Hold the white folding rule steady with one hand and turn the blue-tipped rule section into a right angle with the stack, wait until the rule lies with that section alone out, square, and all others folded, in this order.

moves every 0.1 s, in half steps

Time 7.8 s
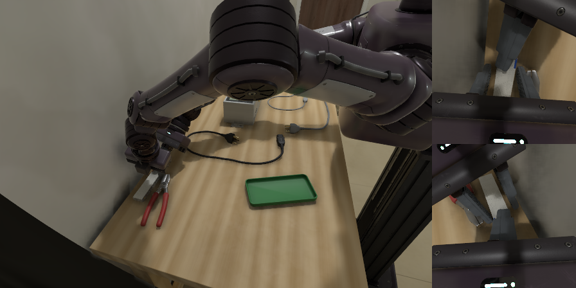C538 R445627376452558435420500559000e548564447 L445630373486594531594522475040e509524314

R511530504 L495498503
R514530502 L495498503
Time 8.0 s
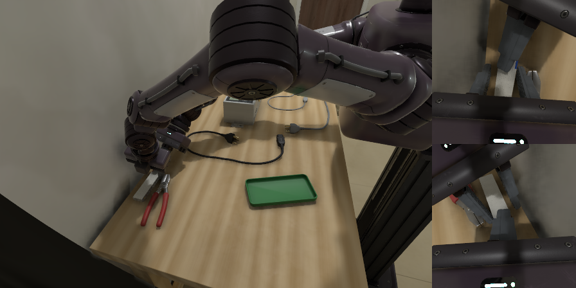C538 R446627375451558435420499559000e548564448 L444630373487594531594522475041e509524314

L493496502
R513530500 L493490502
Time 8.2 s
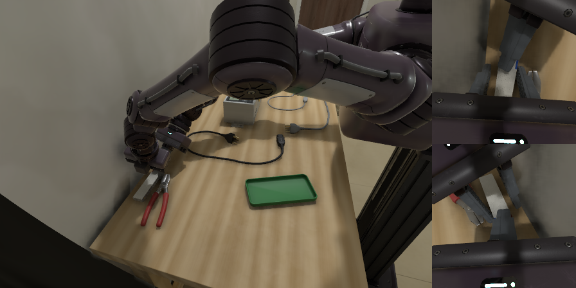C538 R446627376451558435420499560000e548564448 L444630373487594531594521475041e508524314

L494484500
R514532502 L494480500
